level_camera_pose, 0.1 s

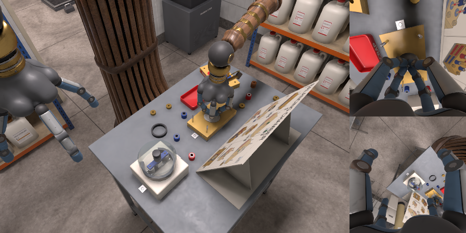R -310 444 339, 0 100 0, 72 0 69, 195, tips 0 -110 179, 109 0 179, 0 109 179, -109 0 179. L 120 757 632, -2 100 -2, 98 2 -22, 9, tips 0 15 178, 15 1 177, 1 -14 178, -13 1 177. Base. Camera 816, -4 78 63, 100 5 0
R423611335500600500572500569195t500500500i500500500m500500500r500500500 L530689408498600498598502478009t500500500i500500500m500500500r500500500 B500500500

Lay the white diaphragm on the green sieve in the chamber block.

L530690408498600498598502478000t500493497i491499495m498511494r508499496
